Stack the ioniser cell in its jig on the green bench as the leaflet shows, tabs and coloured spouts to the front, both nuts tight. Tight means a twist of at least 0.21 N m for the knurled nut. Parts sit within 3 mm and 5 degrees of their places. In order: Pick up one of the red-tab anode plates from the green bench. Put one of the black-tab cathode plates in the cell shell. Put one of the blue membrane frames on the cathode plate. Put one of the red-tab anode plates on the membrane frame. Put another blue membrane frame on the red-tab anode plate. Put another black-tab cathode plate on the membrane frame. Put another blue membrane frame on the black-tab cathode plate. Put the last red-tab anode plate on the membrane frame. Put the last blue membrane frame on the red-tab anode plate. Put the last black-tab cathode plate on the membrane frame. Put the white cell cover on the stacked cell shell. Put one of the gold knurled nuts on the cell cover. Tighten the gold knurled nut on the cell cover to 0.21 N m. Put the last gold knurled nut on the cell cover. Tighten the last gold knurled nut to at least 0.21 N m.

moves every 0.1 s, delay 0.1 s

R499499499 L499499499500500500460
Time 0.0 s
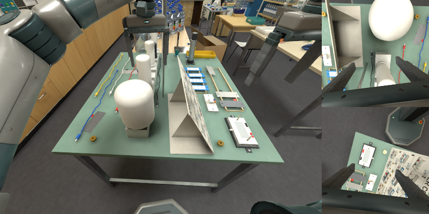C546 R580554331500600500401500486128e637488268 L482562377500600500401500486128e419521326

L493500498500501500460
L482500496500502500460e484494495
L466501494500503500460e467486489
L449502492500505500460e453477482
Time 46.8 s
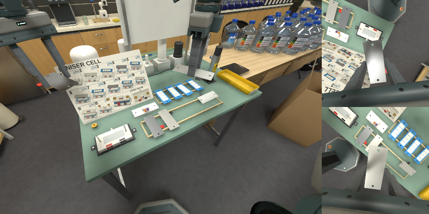C546 R525555351500600500548500588055e603503319 L410555335500600500451500413055e350512280

B520458552
B517464545
B514470538
B511476530
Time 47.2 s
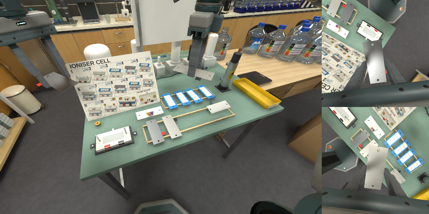C546 R525555350500600500548500588055e604503323 L410555334500600500451500413055e351512278

B508482521
B504489513
hold
hold
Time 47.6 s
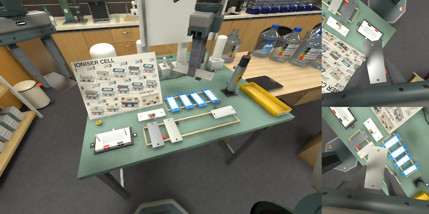C546 R525555350500600500548500588055e604503322 L410555334500600500451500413055e351512278

hold
hold
hold
hold
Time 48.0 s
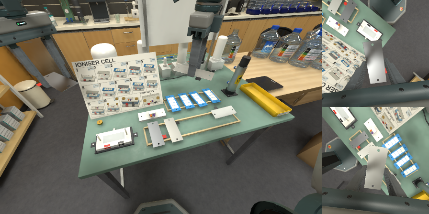C546 R525555351500600500548500588055e604503323 L410555335501600500451500413055e352512278

hold
hold
hold
hold
R491505496500498500500 L491499498
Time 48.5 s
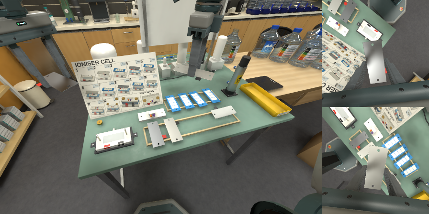C546 R525555351500600500548500588055e604503323 L410555335500600500451500413055e352512278

R480512493500495500500 L480499496
R464521488500491500500 L463499494e485505478
R451529484500487500500 L448499492e481504469
R442534481500485500500 L438499490e478507464
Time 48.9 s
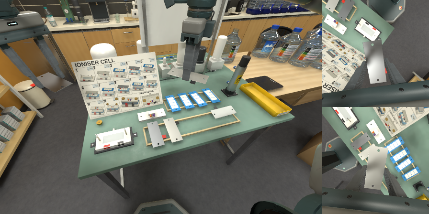C546 R517560348500600500541500591055e598503327 L402555333501600500451500413055e348513272

R437537480500484500500 L432498489e478510464
R435539479500483501500 L430499489e480508463
R435540479500483501500 L430498489e482509465
R435540479500483501500 L433499489e485510470
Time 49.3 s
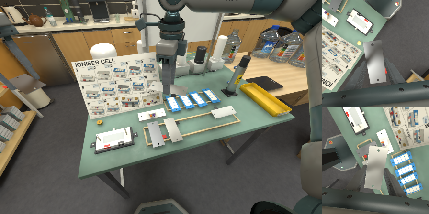C546 R500570343501600500527500596055e586505333 L384555331501600500451500413055e343515264

R435539479500483501500 L438498490e487512475
R435539479500483501500 L448499491
R435539479500483501500 L461499493
R436540479500483501500 L477499495500500502500
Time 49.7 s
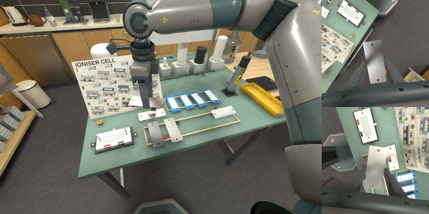C546 R480582337501600500510500600055e567510339 L365555328501600500451500413055e339519254

R436539479501483501500 L489498498
R436539479501483501500e431524504
R436539479501483501500e431524500
R437539479500483501500
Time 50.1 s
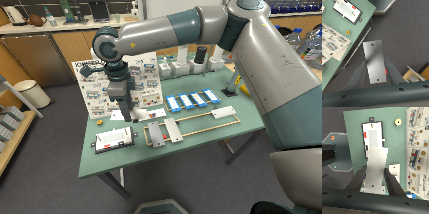C546 R458596330501600500490500599055e541519342 L361555328500600500451500413055e338520253

R442539481500483501500
R455535485500486501500
R469530490500490501500
R484520494501494501500
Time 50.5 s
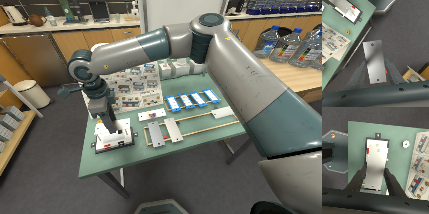C546 R443608325501600500474501597055e525527341 L361555328500600500451500413055e338520253

hold
hold
hold
hold
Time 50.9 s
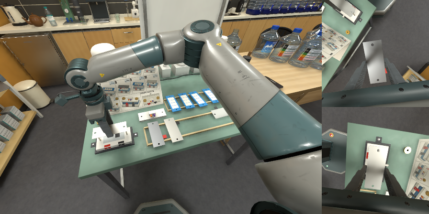C546 R441611325500600501472500596055e523528341 L361555328500600500451500413055e338520253

hold
hold
hold
R502498500 L502498498
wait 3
L502499499
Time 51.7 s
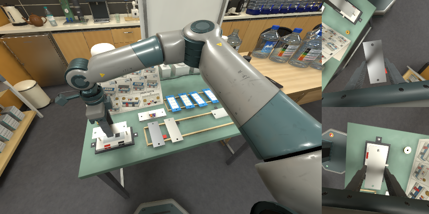C546 R441610325500600500472500596055e523528341 L361555328500600500451500413055e338520253

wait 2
R501500499
R501502498499500501500
R502504498
R502505498
R502506499
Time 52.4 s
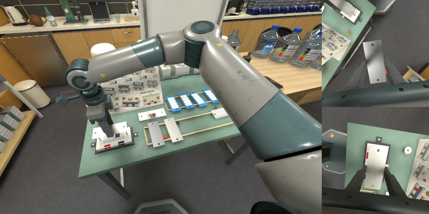C546 R441611325500600500472500596055e524529341 L361555328500600500451500413055e338520253

R501506499
R501506499498500499500
R501506500493500498500
R501505500489500497500
